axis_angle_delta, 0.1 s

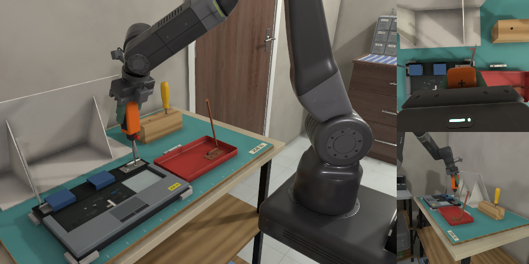R 552 214 1003, 39 1 -92, 5 -100 1, 42. Base. Camera -119 666 1325, 60 -67 -43, -75 -67 -1

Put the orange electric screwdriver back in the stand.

position: -0.1 -0.1 0.8; rotation: 0.39 0.02 -0.92 1.1; gripper: 3.2
base: 0.0 0.0 0.0
